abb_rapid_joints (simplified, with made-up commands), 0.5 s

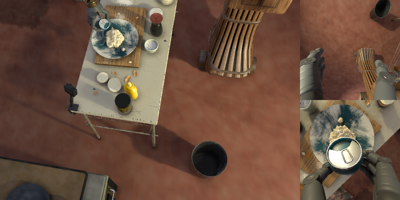R joints 35 76 29 66 -101 -13, 335 -847 875, 14 18 -97, 73 -69 -2, 59, tips 0 -45 145, 23 29 147, 0 32 147, -23 29 147. L joints -3 147 115 -36 67 -76, 435 370 1086, 0 0 -100, 0 -100 0, 126, tips 0 76 145, 23 -74 147, 0 -74 147, -23 -74 147. Torso joints 620. Camera 1324 -374 2317, -37 -8 -93, -16 99 -2
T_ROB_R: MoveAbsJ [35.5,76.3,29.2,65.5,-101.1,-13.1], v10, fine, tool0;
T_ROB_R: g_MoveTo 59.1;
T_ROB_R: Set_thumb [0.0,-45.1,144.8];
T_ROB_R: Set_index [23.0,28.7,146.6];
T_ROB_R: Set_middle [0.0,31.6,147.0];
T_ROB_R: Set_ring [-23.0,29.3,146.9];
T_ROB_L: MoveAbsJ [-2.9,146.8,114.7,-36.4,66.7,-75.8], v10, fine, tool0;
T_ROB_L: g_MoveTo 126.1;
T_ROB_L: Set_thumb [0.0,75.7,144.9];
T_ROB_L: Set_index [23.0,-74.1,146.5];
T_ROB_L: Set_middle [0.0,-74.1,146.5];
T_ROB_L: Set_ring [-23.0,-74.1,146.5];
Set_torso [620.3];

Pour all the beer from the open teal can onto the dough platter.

T_ROB_R: MoveAbsJ [33.5,76.8,30.0,67.4,-100.7,-12.6], v20, fine, tool0;
T_ROB_R: g_MoveTo 44.2;
T_ROB_R: Set_thumb [0.0,-31.7,144.1];
T_ROB_R: Set_index [23.0,22.0,145.5];
T_ROB_R: Set_middle [0.0,23.6,145.7];
T_ROB_R: Set_ring [-23.0,21.8,145.6];
T_ROB_L: MoveAbsJ [-2.8,146.5,114.7,-36.7,66.8,-75.6], v10, fine, tool0;
